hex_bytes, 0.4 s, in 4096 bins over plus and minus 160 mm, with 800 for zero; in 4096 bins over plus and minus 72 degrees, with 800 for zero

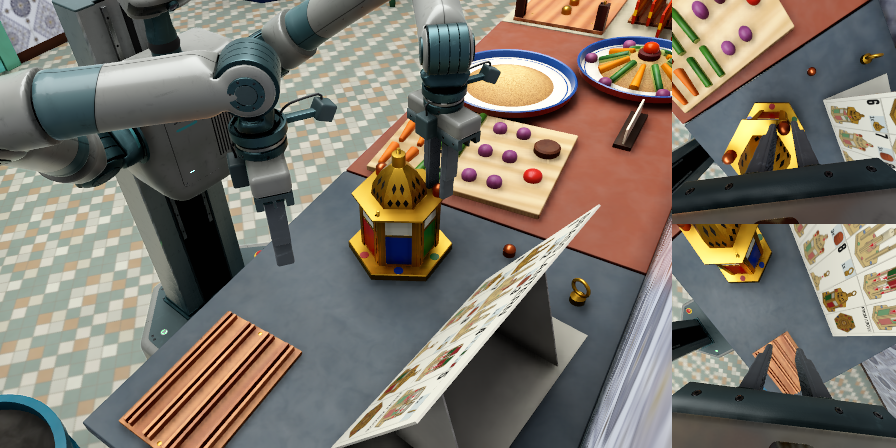R -122 554 577, 0 100 0, 23 0 -97, 42. L 133 642 795, 0 100 0, 53 0 -85, 27. Base. Camera 794, -5 67 74, 100 8 0

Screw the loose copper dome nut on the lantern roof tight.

800800800800800800AB28018088027FC802CA4E07800800800
